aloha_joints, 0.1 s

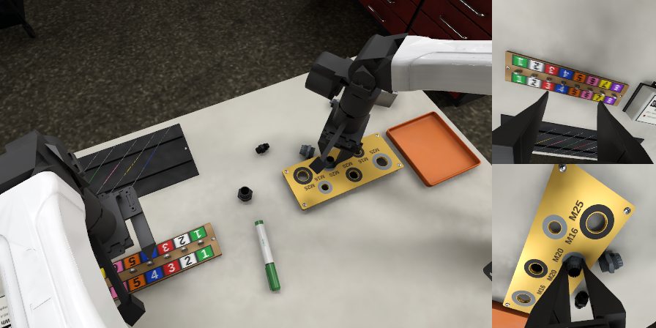R joints 24 35 79 66 90 82, 423 -89 32, 1 0 -100, 85 53 1, 23. L joints -6 29 69 81 93 -9, 415 351 115, 1 5 -100, 5 100 5, 75. Camera 241 217 612, 42 -23 -88, -52 -85 -3
[-0.099, 0.507, 1.211, 1.412, 1.622, -0.153, 1.00, 0.424, 0.616, 1.370, 1.145, 1.575, 1.434, 0.31]

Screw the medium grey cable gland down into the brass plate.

[-0.099, 0.507, 1.211, 1.412, 1.622, -0.153, 1.00, 0.426, 0.542, 1.488, 1.101, 1.572, 1.852, 0.17]
